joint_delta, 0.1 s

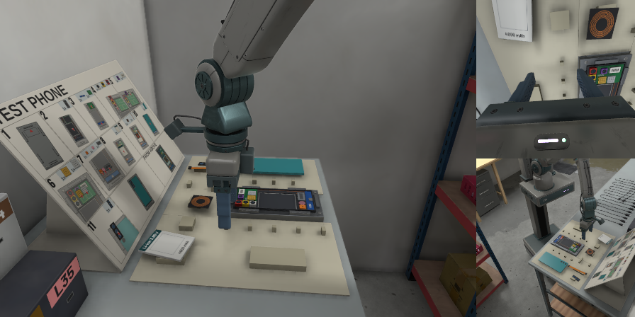R joints -13 50 -24 95 29 41 -43, 607 -38 58, 0 0 -100, 31 -95 0, 72. Torso joints 559. Camera 391 393 390, 37 -82 -44, -91 -41 -1

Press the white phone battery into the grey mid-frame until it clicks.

R458546484413510543610500
